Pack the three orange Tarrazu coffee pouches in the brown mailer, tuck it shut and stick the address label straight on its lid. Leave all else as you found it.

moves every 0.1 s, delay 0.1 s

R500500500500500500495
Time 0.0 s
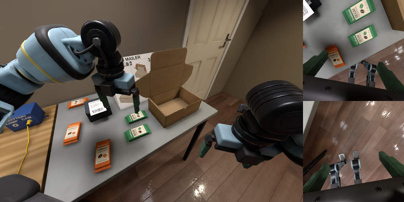C539 R556584283501600501597500476110e619562254 L474563318500600500597500477110e403536304

R504495501503503503500e507494493 L496505496500497500500e493497496
R511487502507507507491e520486480 L491513489500493499500e482493491
R518478502511512510500e532476465 L485521481499489498500e474498486
R523471503514516513492e534475454 L479527476499485499482e470507485
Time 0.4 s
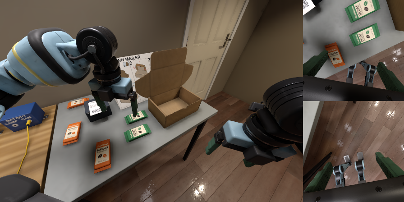C539 R561579283492599511594511467096e627556246 L470568313501600500599499487110e396535301

R527466505514520515500 L477531474499482500500
R529465505513523515492 L476532474499482501483
R531464505513525514500 L476532474500483501500
R532463505512525514500 L476531474500482501500
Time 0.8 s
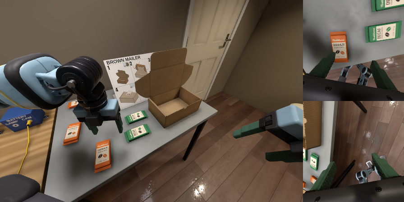C539 R573564285479591537573540444080e638550224 L460583302501600500599499514079e383541293

R533462505512525515500 L479527476499484501500
R533461505512524517500 L483522481500488501500
R529465504510520517500 L489514488500492500500
R523472503509515515500 L496506495
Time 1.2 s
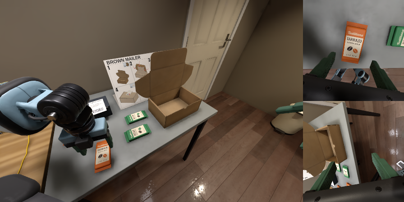C539 R587547287476577560537564433080e642546205 L452593294500600500594500533079e375545285

R515482503506510510500
R507493502
R501498501
hold
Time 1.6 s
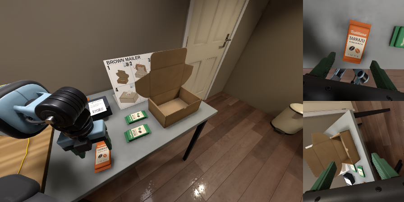C539 R591542288475571566526570434080e642544199 L452593293500600500594500533079e375545285

hold
L499505504
L497513511
L497523511500499500500
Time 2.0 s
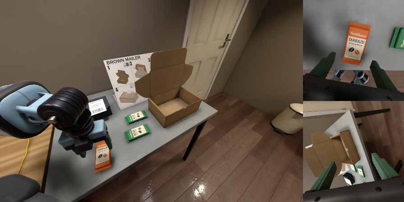C539 R591542288475571566526570434080e642544199 L451596296500600500594500533079e375546285

L498532507e498509498
L500531503
L500524500
L500515499
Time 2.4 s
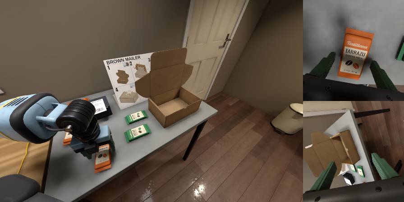C539 R591542288475571566526570434080e642544199 L451608297500600500594500534079e375551284

L500506500
hold
L500500500500500500466
hold
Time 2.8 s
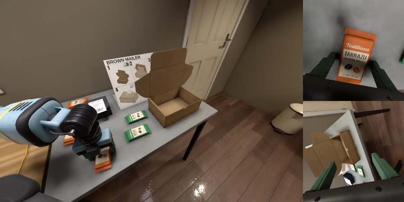C539 R591542288475571566526570434080e642544199 L451610297500600500594500534073e375551284

hold
hold
hold
hold
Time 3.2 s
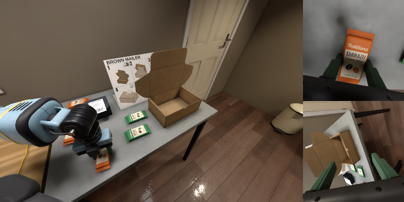C539 R591542288475571566526570434080e642544199 L451610297500600500594500534050e375551284

L500485500
L503472501500500500494
L518469505
L534473510
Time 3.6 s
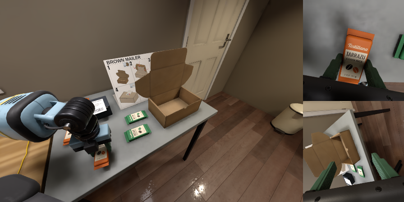C539 R591542288475571566526570434080e643544199 L454600298500600500594500534049e378548288

L543477513e541489535
L547481513e545488533
L548482512
L546483512
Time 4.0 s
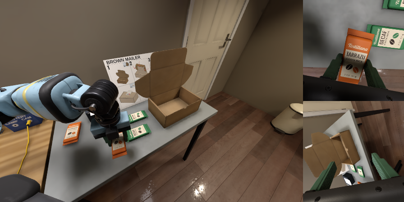C539 R591542288475571566526570434080e642544199 L474591304500600500594500534048e398544302

L540486511
L531489509
L517493505
hold
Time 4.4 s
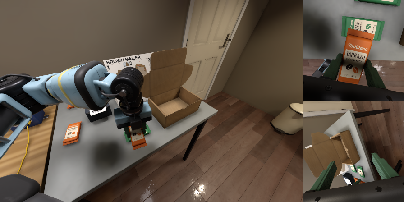C539 R591542288475571566526570434080e642544199 L488586307500600500594500534048e411542308

L500500500
hold
B501500501
B509496507
B523491518
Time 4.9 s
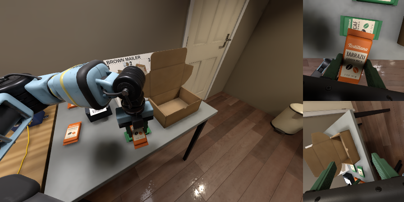C539 R591542288475571566526570434080e642544199 L488586307500600500594500534048e411542308

B536486530
B544483536
B544483536
B537486530
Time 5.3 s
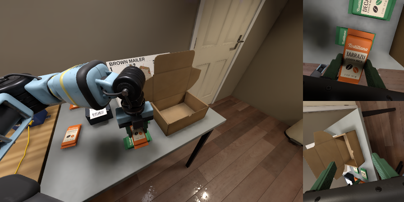C539 R591542288475571566526570434080e643544203 L488586307500600500594500534048e411541308

B524491519
hold
hold
L498498497501500500500
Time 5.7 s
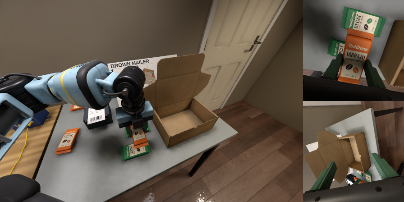C539 R591542288475571565526570434080e642544199 L488586307500600499594500534048e411541307

hold
hold
hold
hold
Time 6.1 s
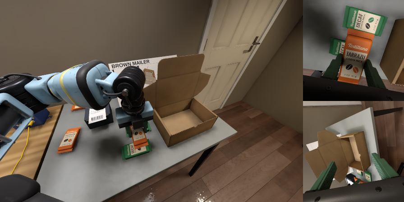C539 R591542288475571566526570434080e642544199 L488586307500600500594500534048e411541308

L511495505
L523490511
L533486516
L539484519502500501500
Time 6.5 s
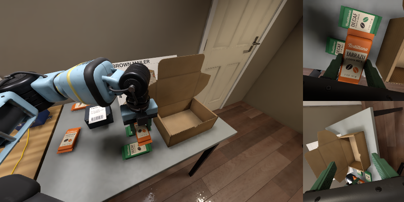C539 R591542288475571566526570434080e642544199 L495583311500600500594500534048e420540310

L541483520
L542484520502499502500
L543486521503497504500
L543490521503496505500e553480494
